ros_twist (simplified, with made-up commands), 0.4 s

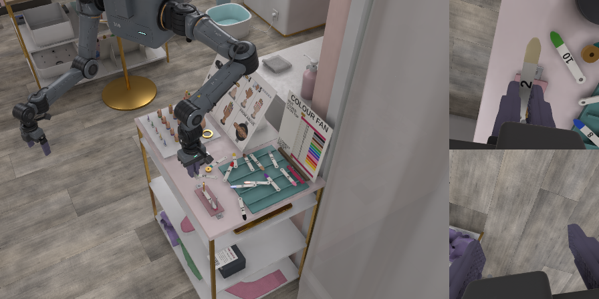R 526 -261 696, 0 0 -100, 0 -100 0, 94. L 422 512 873, 0 0 -100, -91 41 0, 13. Base. Camera 1297 1164 2097, -60 -36 -71, -51 86 0

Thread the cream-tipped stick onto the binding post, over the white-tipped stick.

right_twist: {linear: {x: 0.000, y: 0.000, z: 0.000}, angular: {x: 0.00, y: 0.00, z: 0.00}}
right_gripper: {position: 0.094}
left_twist: {linear: {x: 0.018, y: 0.037, z: 0.003}, angular: {x: 0.00, y: 0.00, z: 1.61}}
left_gripper: {position: 0.000}
cmd_vel: {linear: {x: 0.000, y: 0.000}, angular: {z: 0.000}}
